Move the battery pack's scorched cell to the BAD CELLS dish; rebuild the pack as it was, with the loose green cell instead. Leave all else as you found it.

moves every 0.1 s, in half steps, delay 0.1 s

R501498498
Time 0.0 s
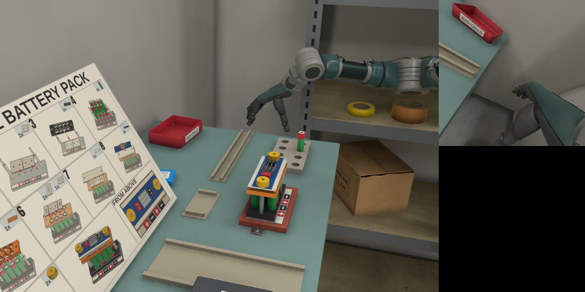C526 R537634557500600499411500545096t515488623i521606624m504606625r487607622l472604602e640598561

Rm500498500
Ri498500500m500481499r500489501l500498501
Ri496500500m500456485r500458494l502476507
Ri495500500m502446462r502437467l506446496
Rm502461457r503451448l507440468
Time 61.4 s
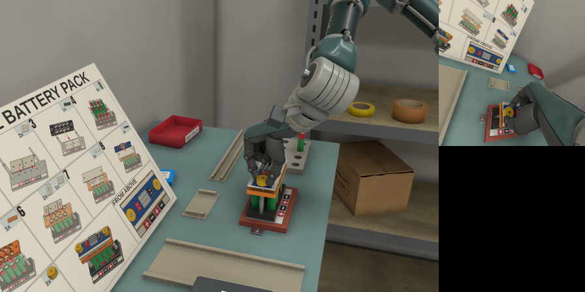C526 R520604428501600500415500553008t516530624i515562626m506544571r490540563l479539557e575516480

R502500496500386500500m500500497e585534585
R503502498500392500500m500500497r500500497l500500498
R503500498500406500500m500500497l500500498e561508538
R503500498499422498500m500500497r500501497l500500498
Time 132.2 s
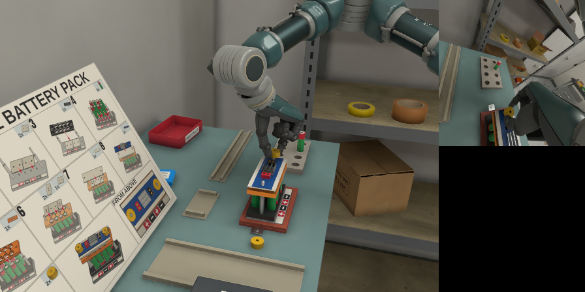C526 R528603454500600499582500557008t514531624i515562625m506545563r490543556l478541551e568535486

hold
hold
hold
R501498497t502513496
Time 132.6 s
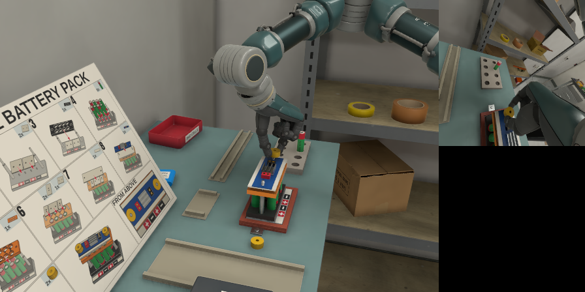C526 R528603454500600500582500557008t514530624i515562625m506545563r490543556l478541551e569535486

hold
hold
hold
R502488499500502500500
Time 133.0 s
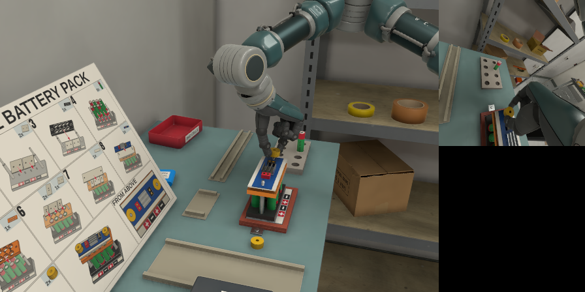C526 R528603454500600500582500557008t515531624i515562625m506545563r490543556l478541551e569535486

R502478499500510500500
R502480503501540502500e507492503
R506490508501570502500e511500509
R508498512500592500500e520508520
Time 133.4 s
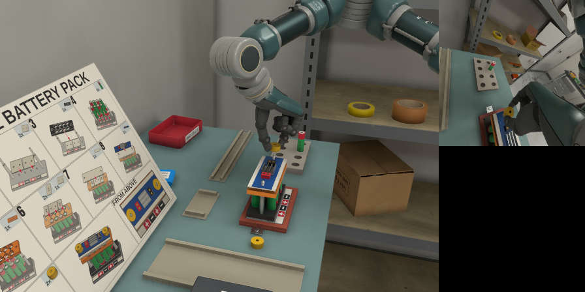C526 R528600455500600500594500534008t515531624i515562625m506545563r490543556l478541551e570533486

R509500511500600500500e528514527
R511500512500604500500e537512533
R509500511500604500500e547510538
R509500513500604500500e559510542
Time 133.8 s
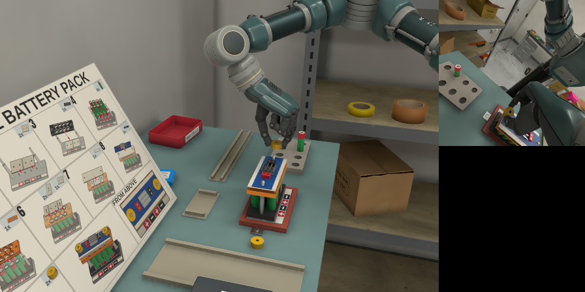C526 R530600457500600500596500473008t515531624i515562625m506545563r490543556l478541551e575535491

R508500512501604502500e568514544
R509498511501604502500e578528549
R509498511500602500500e589528547
R511500512500604500500e594522541
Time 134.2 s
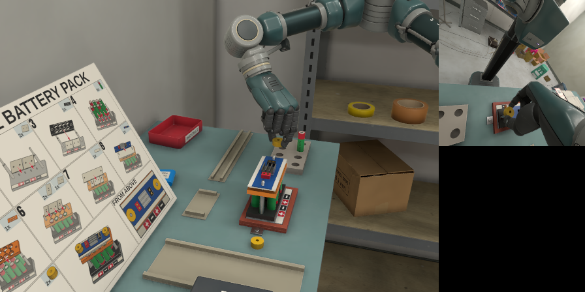C526 R531600461500600500546500411008t515531624i515562625m506545563r490543556l478541551e593539502

R508500512501604502500t502513496e601526536
R508498509501604502500e605530531
R509498511501604502500e604526522
R508498512500604500500e598520514
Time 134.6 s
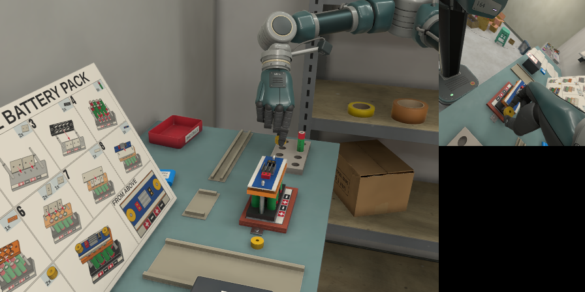C526 R533600464500600501475501403008t515531624i515562625m506545563r490543556l478541551e613544508

R507500510500604500500e589520508
R507500510501600502500e579518503
R507498507501594502500
R507498507500592500500
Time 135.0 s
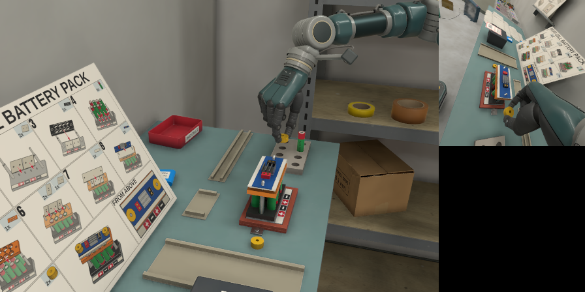C526 R534600466500600501423500436008t515531624i515562625m506545563r490543556l478541551e626546509

R506500508500592500500e530528502
R505500511501592502500
R506504513501592502500
R504516509501582502500
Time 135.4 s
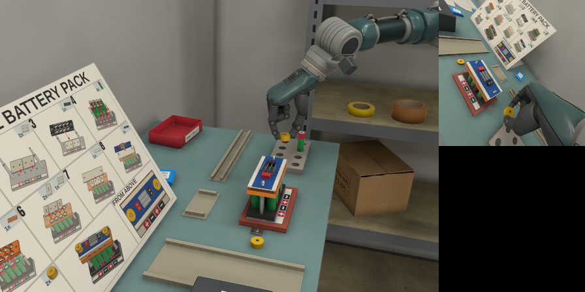C526 R535600468500600500400500493008t515531624i515562625m506545563r490543556l478541551e632550509

R503542505501558502500
R501566502500534500500
R503582501
R503586498
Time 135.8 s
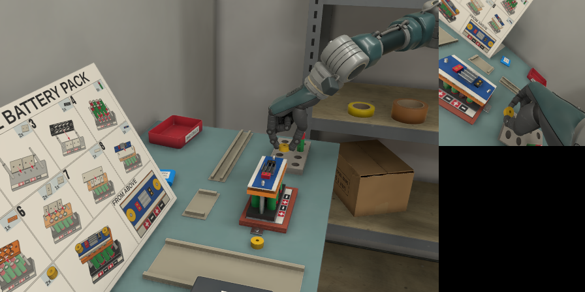C526 R535612470500600499404500530008t515531624i515562625m506545563r490543556l478541551e627551510

R502578496
R501562497
R501544497e494522502
R502526499
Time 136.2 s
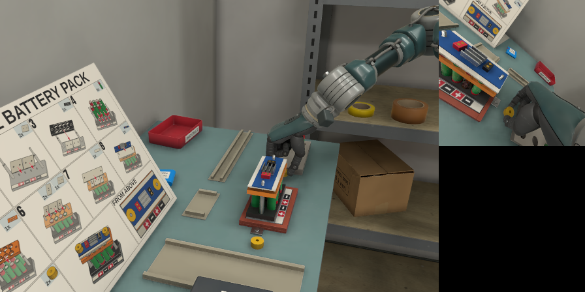C526 R536625470500600499404500529008t515531624i515562625m506545563r490543556l478541551e625554510

hold
hold
hold
R502504499502498499500t501507498i501493498
R502502499502496499500t500501500i500499500
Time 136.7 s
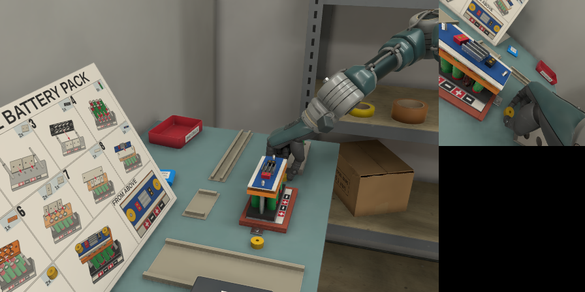C526 R535627470500600500404500529008t515530624i515562625m506545563r490543556l478541551e624556510

Rt500499500i500501500
R502500499500502500500t500499500i500502500
R502490496500504500500t500499500i500503500
R502474496t500498500i500503500
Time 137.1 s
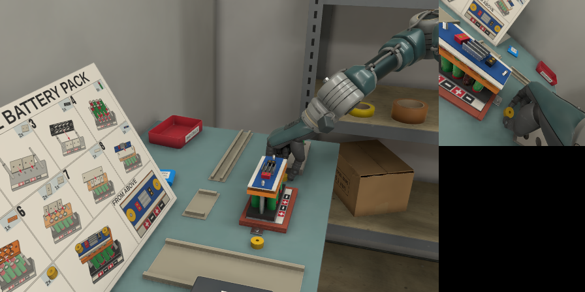C526 R535626470500600500404499529011t516528624i515563625m506545563r490543556l478541551e625556510

R502444496t500493500i500509500m500500502r500498502l500499501
R501420497t500487500i500514500m500499507r500498506l501498505
R498404494m500498508r500500505l501499504
R497404488i500507500m500499507r500499503l501499506
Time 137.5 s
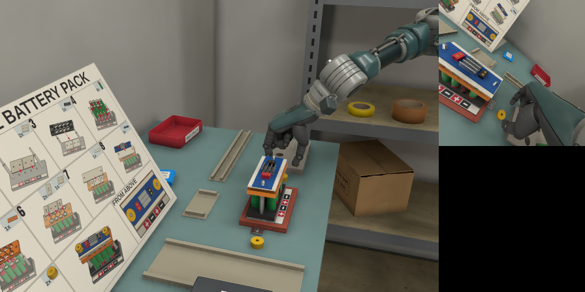C526 R536612470499600500404499529029t515517624i515577625m506543569r490541561l479540554e627553510

R489420469m500500505r500500502
R479442447r500500502l500500504e448454494
R468468423r500500502l500500502
R462486407r500500502
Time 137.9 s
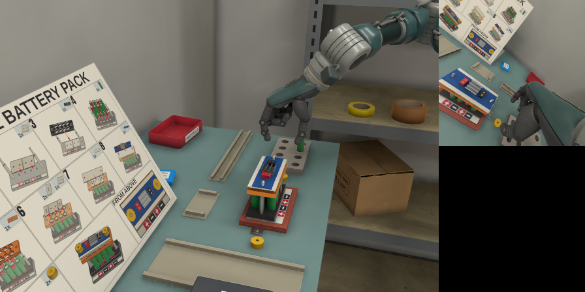C526 R533600463499600500404499529032t515514624i515579625m506543574r490541563l479539559e622548509

R463498405r500500502
R466500412e401464470
R476500434r500499502
R486500457
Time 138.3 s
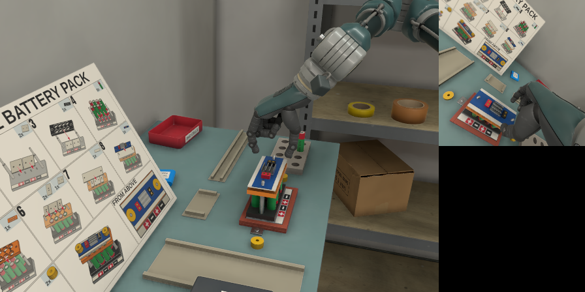C526 R525599444500600500404500529032t515514624i515579625m506543574r490541565l479539559e600539504

R494500480
hold
R501498497
hold
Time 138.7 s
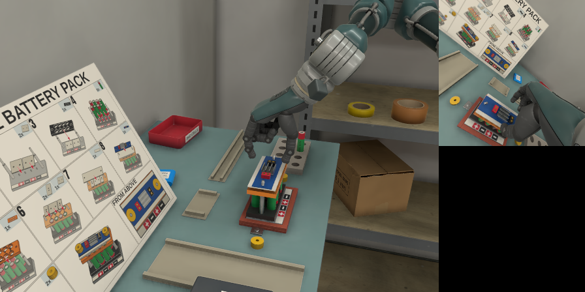C526 R524600441500600500404500529032t515514624i515579625m506543574r490540566l479539559e594537502

hold
Rt500499500i500502500m500500501
Rt499494501i501508501m499501511
Rt499485501i504517501m498512533
Rt500478499i506522499m499542546
Rt501481498i507517498m501555536
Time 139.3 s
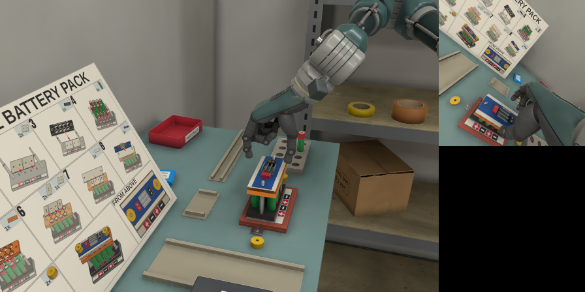C526 R524599441500600500404500529053t515503625i518593627m505549599r490540566l479539559e594537502

Rm502548515
Rm502526502
hold
Rm500503500
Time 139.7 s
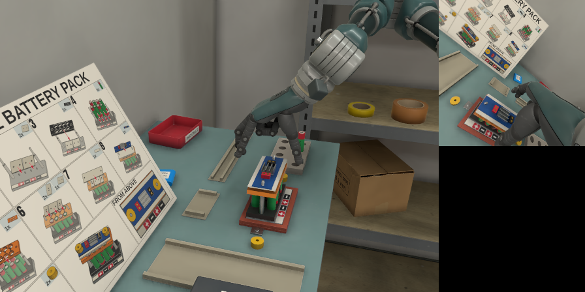C526 R524599441500600500404500529096t516488623i524606624m506605625r490540566l479539559e594537502

R502504496t499505501i500495501m500493500
R502510496t499510501i500489501m500488500
R502516496t500513501i500488501m500488500
R501518497t500512500i500489500m500489500
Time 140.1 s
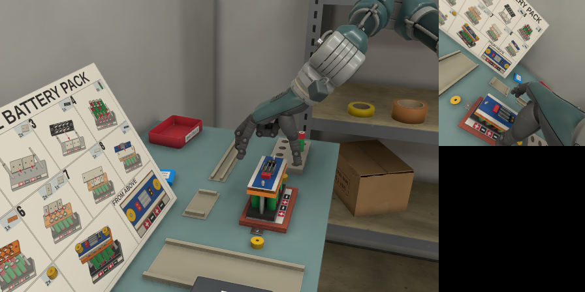C526 R524600441500600500404500529091t515493624i524599626m507599625r490540566l479539559e594537502

R502518499t500505501i500499500m500498500r500501499
R502518499t500501500i500501500m500499500
R501518497t500501500i500501500m500499500
R502520496t500507500i500496500m500496500l500500499
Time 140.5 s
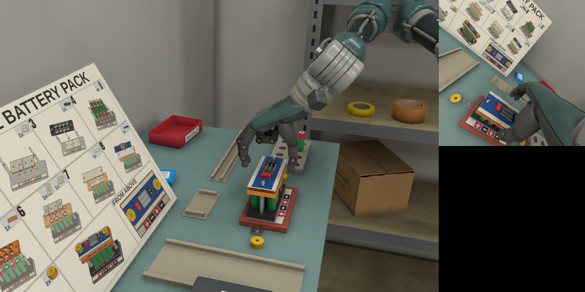C526 R524604441500600500404500529074t515503625i524592626m506592625r490540566l479539559e593539502

R502520496t500500499i500499500m500498500r500500501l501500500
R503520498t500499500i500501500l500500501
R501518497t500505500i500497500m500496500r500500499l500500499e497504499
R502518496t500500501i500497500m500499500r499500500l500500501
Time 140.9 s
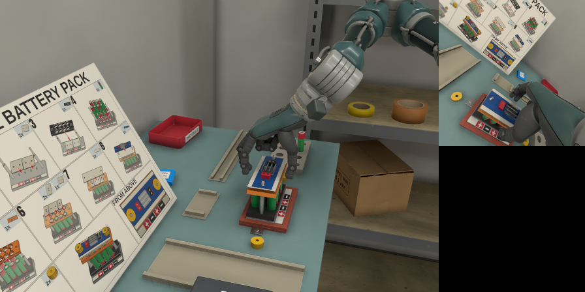C526 R524608441500600500404500529070t515505624i524591626m506589625r491541566l479539560e592541502

R501512497t500499500m500501500l501500500
Rm500502500r500500501l500500501
hold
hold
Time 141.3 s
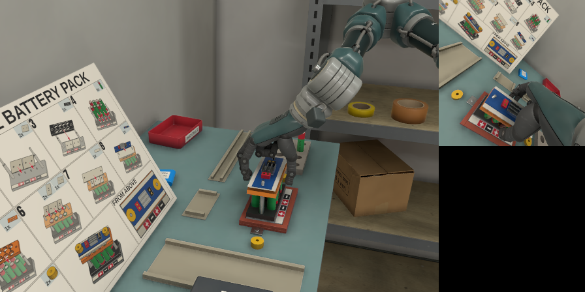C526 R524611441500600500404500529068t515505625i524588626m506588625r490540566l479539560e591542502

Rt500501500i500499500m500497500
Rt500504500i500497500m500495500
Ri500497500m500495500
Rt500503500i500497500m500495500
Rt500503500i500496500m500495500
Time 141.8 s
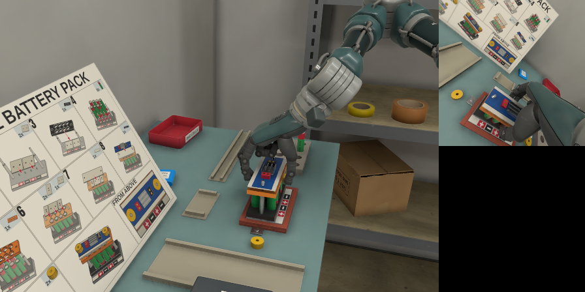C526 R524611441500600500404500529062t515508625i524586626m506584625r490541566l478539560e591542502

Rt500503500i500496500m500495500
Rt500504500i500496500m500495500
R502500496t500504500i500496500m500500499
Rt500499500i500495500m500501500
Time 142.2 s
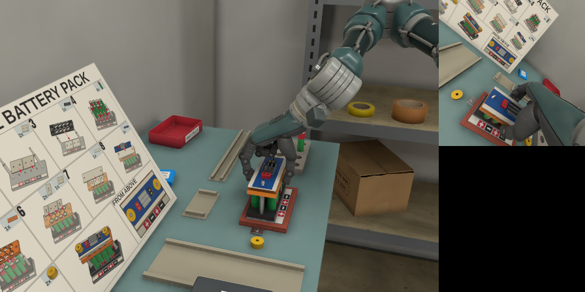C526 R524611441500600500404500529054t515511625i524581626m506580626r490541566l478539560e591542502

Ri500498500
Rt500507499i500497499m500494499r500500499l500500499
Rt501516498i499492499m500491498r500500497l501500497
Rt501522496i499489498m500488497
Rt501521497r500500497l501501497
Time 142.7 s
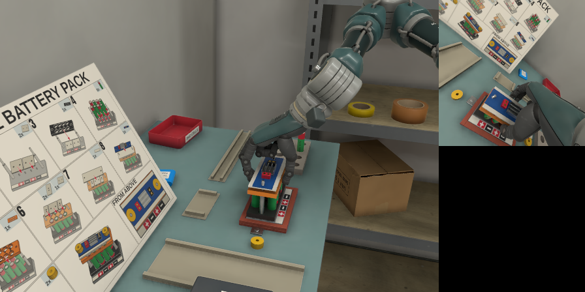C526 R524611441500600500404500529051t515513624i524579625m507579625r490541565l479539559e591542502

Rt501522496i499487498m499487497r500500497l501500497
Rr500500497l500500498
Rr500500497l500500498
Rr500500497l500500498
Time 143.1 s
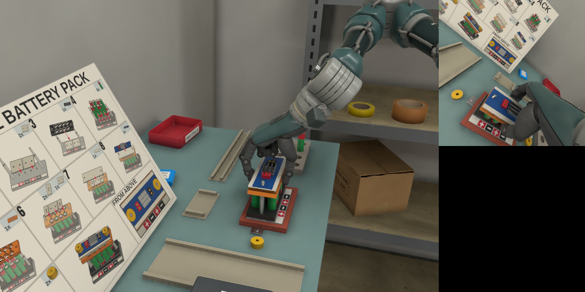C526 R524611441500600500404500529050t515514624i523579625m506579625r490540561l479539555e591542502

R501498497
R501496497r500501497l500501498
R501494497
R501494497
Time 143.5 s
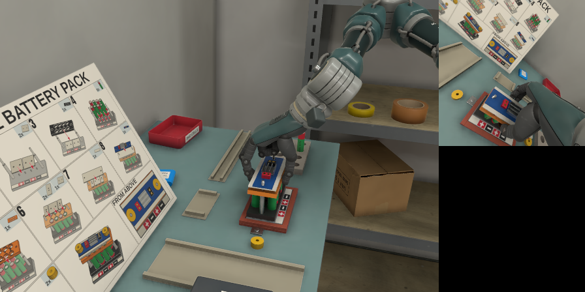C526 R524611441500600500404500529050t515514624i523578625m506579625r491541558l479540553e591542502

R502494499r499501499l500501499
R502494499
R501492497
R502492496
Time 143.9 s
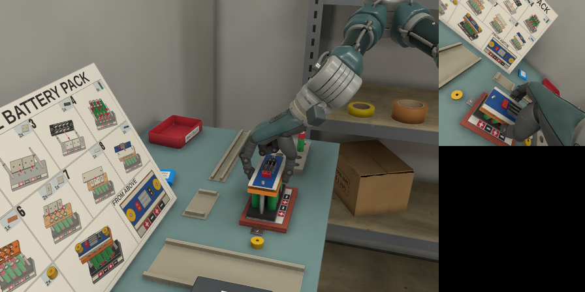C526 R524610441500600500404500529050t515514624i523578625m506578625r490542556l478541551e591542502

hold
R501494497
R501494497
R501492497
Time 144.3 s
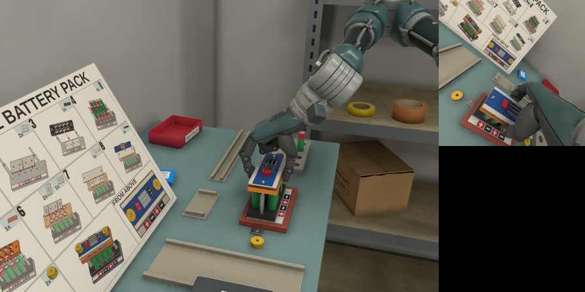C526 R524609441500600500404500529050t515514624i523578625m506578625r490542556l478541551e592541502

hold
R502494499
R502492499
R502488496
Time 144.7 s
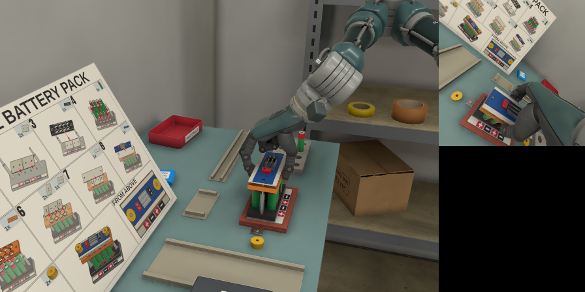C526 R524608441500600500404500529050t515514624i523578625m506578625r490542556l478541551e592541502

R502484496
R502480496
R501476497
R501476497
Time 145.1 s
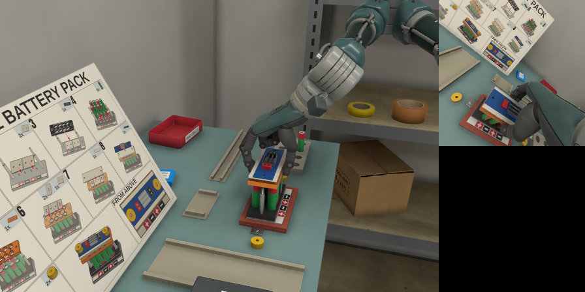C526 R524605441500600500404500529050t515514624i523578625m506578625r490542556l478541551e593539502

R501476497
R501476497
R501480497
hold
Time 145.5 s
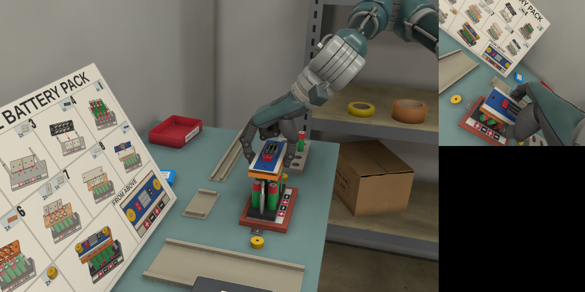C526 R524601441500600500404500529050t515514624i523578625m506578625r490542556l478541551e594538502

hold
hold
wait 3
R496498486
R487498473e473484484
